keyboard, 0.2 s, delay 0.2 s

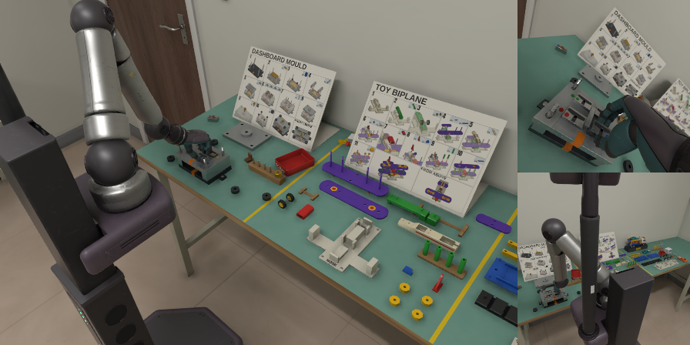R -267 856 1174, 12 99 7, 69 -13 71, 18, tips 15 30 124, 24 63 125, 7 64 125, -10 43 56, -22 41 51. Base. Camera 941, -5 63 78, 100 8 0

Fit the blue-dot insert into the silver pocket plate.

> a1 f2 s2 e2 x15
